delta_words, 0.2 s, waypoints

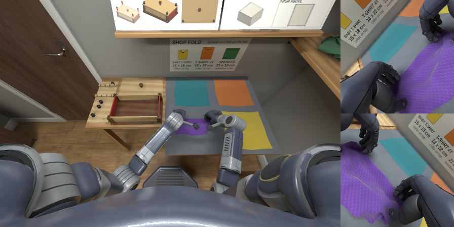R 241 702 337, 1 100 0, -29 0 96, 28, tips 15 25 125, 22 69 125, 4 68 125, -13 69 122, -28 71 109. L 65 701 343, 0 100 0, -30 0 -95, 45, tips 15 -17 124, 21 -77 125, 4 -77 125, -12 -78 122, -27 -79 109. Base. Head 0 60. Camera 724, 0 87 50, 100 0 0

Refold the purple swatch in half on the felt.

R left 1 down 7 open 1t500500499i501501500m500500500r500500500l500500500 L left 1 down 7 open 1t500500500i500500500m500499500r499500500l500500500 B500500500
